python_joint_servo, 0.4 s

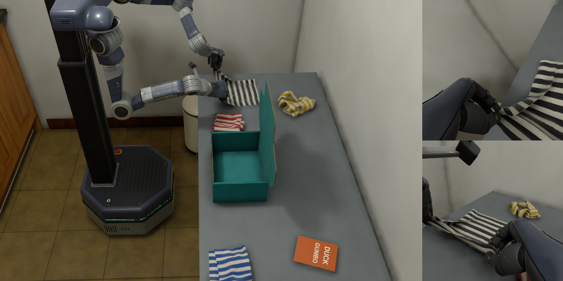R joints 25 9 -26 96 40 -63 -7, 503 -78 872, 3 52 -85, 97 21 16, 0, tips 16 44 122, 21 56 125, 4 54 124, -13 52 122, -28 54 109. L joints 16 69 -101 84 38 -105 129, 502 121 874, 5 7 -100, -54 -84 -9, 0, tips 16 -42 124, 22 -55 126, 4 -53 125, -12 -48 122, -28 -50 110. Torso joints 611. Base. Camera 448 -1612 2044, 1 72 -69, 100 -2 0
right.servo_j([0.439, 0.158, -0.452, 1.674, 0.704, -1.097, -0.121])
right.gripper.move(0.000)
right.move_thumb(0.016, 0.044, 0.122)
right.move_index(0.021, 0.056, 0.125)
right.move_middle(0.004, 0.054, 0.124)
right.move_ring(-0.013, 0.052, 0.122)
right.move_little(-0.028, 0.054, 0.109)
left.servo_j([0.277, 1.210, -1.766, 1.473, 0.658, -1.833, 2.253])
left.gripper.move(0.000)
left.move_thumb(0.016, -0.042, 0.124)
left.move_index(0.022, -0.055, 0.126)
left.move_middle(0.004, -0.053, 0.125)
left.move_ring(-0.012, -0.048, 0.122)
left.move_little(-0.028, -0.050, 0.110)
torso.move(0.611)
base.move(0.000, 0.000, 0.000)

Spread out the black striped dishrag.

right.servo_j([0.472, 0.007, -0.430, 1.716, 0.721, -1.040, -0.269])
right.move_thumb(0.017, 0.051, 0.119)
right.move_index(0.021, 0.049, 0.122)
right.move_middle(0.004, 0.053, 0.123)
left.servo_j([0.298, 1.137, -1.817, 1.526, 0.607, -1.846, 2.324])
left.move_thumb(0.017, -0.053, 0.119)
left.move_index(0.020, -0.045, 0.122)
left.move_middle(0.004, -0.050, 0.123)
